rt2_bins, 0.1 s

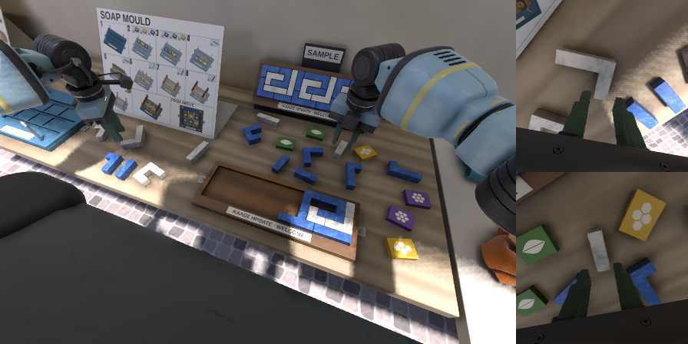R 640 -44 918, 0 0 -100, -23 -97 0, 30. L 447 557 920, 1 0 -100, -83 -56 -1, 30. Base. Head 21 53. Camera 172 27 1327, 56 21 -80, 36 -93 0

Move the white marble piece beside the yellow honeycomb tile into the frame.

0 127 128 122 129 128 127 184 128 128 128 128 128 128 186 128 128 128 128 128
